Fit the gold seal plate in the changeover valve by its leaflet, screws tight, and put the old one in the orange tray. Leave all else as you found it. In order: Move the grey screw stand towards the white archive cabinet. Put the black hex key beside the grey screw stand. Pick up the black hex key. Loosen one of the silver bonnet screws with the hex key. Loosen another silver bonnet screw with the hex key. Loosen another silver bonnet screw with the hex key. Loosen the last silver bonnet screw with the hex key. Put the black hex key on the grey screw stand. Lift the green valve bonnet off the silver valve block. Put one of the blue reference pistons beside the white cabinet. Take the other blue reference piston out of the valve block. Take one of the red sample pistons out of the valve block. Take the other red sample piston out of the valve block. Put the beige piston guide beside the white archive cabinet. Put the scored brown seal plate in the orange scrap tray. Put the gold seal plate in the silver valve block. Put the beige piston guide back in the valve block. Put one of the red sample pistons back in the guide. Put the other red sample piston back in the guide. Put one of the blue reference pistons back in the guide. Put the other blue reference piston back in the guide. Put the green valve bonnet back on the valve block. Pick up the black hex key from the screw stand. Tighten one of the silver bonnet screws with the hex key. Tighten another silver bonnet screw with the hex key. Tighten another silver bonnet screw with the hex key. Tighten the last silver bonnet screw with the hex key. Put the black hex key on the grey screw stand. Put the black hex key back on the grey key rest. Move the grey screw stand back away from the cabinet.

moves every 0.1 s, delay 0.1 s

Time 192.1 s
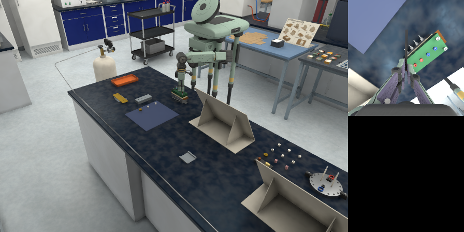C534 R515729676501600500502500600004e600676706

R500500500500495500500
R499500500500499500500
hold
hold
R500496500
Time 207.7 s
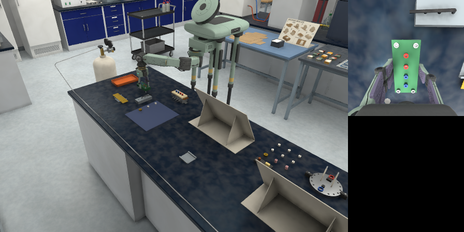C534 R437747723501600500423500436056e521684690

R500520500
R500512500
R501505500500501501500
hold
hold
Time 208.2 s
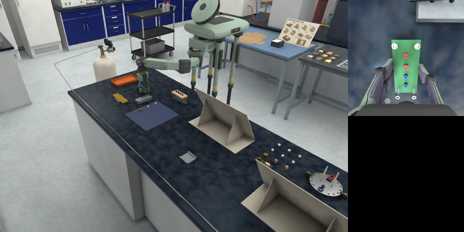C534 R437755723500600500423500436056e520689689

hold
R500500500500500500510
hold
hold
hold
hold
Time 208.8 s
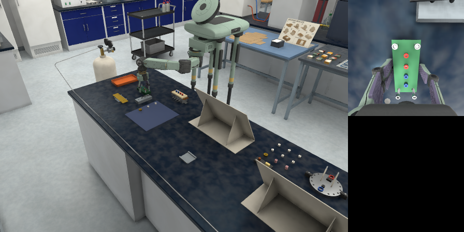C534 R437755723499600500423499437066e521689689

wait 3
R500495500
R500490500
R500485499
R501481499
R506474497
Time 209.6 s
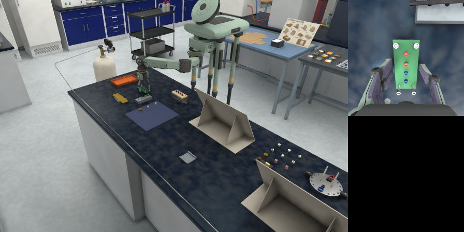C534 R437751723499600500423499437066e521687689

R514469494
R529468488
R542470483
R551476479
R555481477
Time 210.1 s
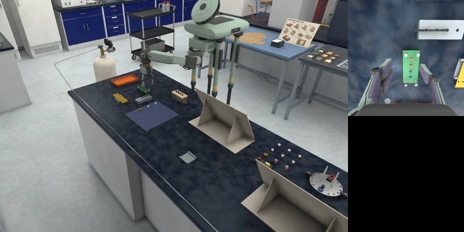C534 R451735717499600500423499437066e540679688

R557487476
R557492475
R559496474
R559498475
R558500476
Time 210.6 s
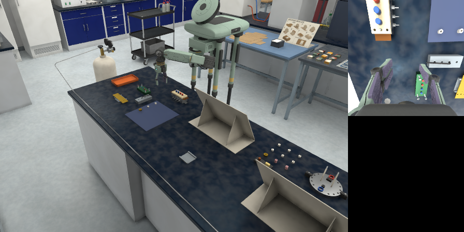C534 R478729706498600500423499437066e567681689

R555501478
R548501480
R539501483e536502519
R529503488e527492519
R519504492e517492514
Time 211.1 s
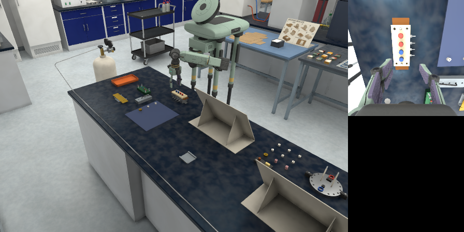C534 R505729694499600500423499437066e594687698

R509503496
R503501498
hold
hold
hold
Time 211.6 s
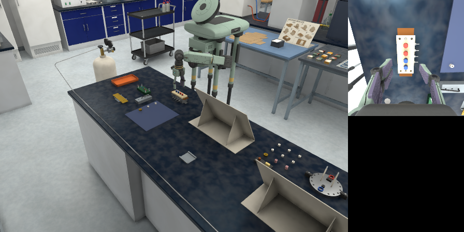C534 R510730692499600500423499437066e599685702

R497505504500500500460
R494511508500499500460
R491516511501499499460
R490518512
R491517510500500500500
R495516507
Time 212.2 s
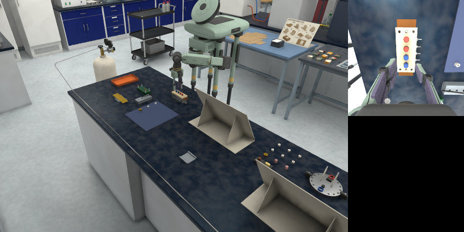C534 R506736696500600501423501436042e596686699

R498513503
R499509501
R500505500
hold
R500500500
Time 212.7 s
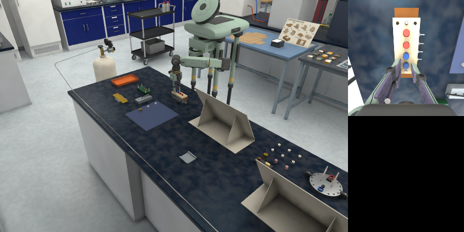C534 R505742698500600500423500436025e595688698

hold
hold
hold
R500500500500500500475
hold
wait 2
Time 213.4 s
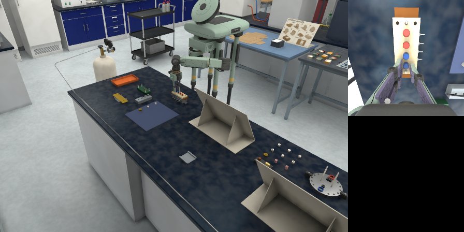C534 R505742698500600500423500436014e595688698

hold
hold
hold
hold
hold
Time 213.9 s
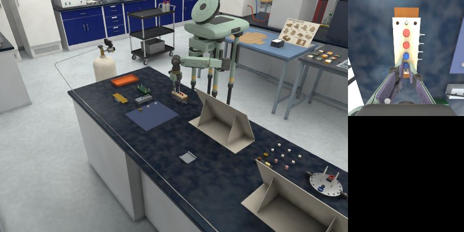C534 R505742698500600500423500436013e595688698

hold
R500494500
R500488500
R500483500
R499480501
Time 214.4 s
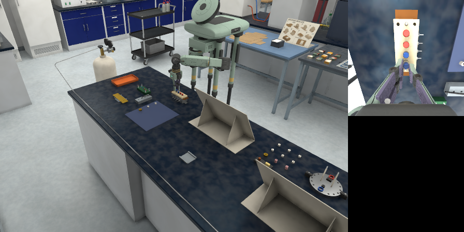C534 R505739698500600500423500436012e595687698

R491480505
R481482510
R469489517
R461496522
R455505526
